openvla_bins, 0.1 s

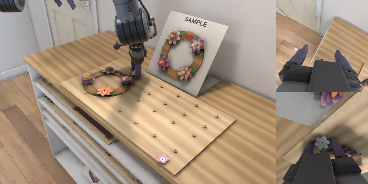R -9 -99 1174, 0 82 57, 24 55 -80, 62. L -410 -497 1402, 22 51 83, 87 28 -40, 94. Base. Camera 612, 0 -82 -57

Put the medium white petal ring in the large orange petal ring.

128 128 128 128 128 128 136 128 128 128 128 128 128 255 128 128 128
